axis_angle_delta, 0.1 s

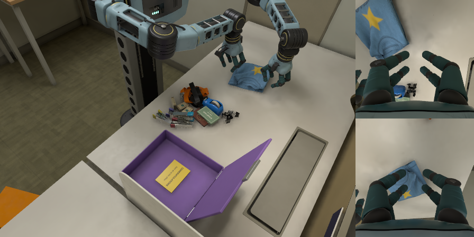R 384 156 862, 3 15 -99, -100 3 -2, 31, tips 19 -24 130, 19 23 130, -19 23 130, -19 -23 130. L 563 210 861, -13 10 -99, 99 -3 -13, 24, tips 19 22 130, 19 -18 129, -19 -19 129, -19 19 129. Base. Camera 913 -600 1563, -49 41 -77, 65 76 0

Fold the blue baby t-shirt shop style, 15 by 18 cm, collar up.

right position: 0.0 0.2 -0.2; rotation: 0.41 0.42 -0.81 11.1; gripper: 3.4; thumb: 0.0 -0.1 0.1; index: 0.0 0.2 0.1; middle: 0.0 0.2 0.1; ring: 0.0 -0.2 0.1
left position: 0.1 0.6 -0.2; rotation: 0.33 0.17 -0.93 10.2; gripper: 3.5; thumb: 0.0 0.4 0.1; index: 0.0 -0.8 0.2; middle: 0.0 -0.7 0.1; ring: 0.0 0.7 0.1
base: 0.0 0.0 0.0
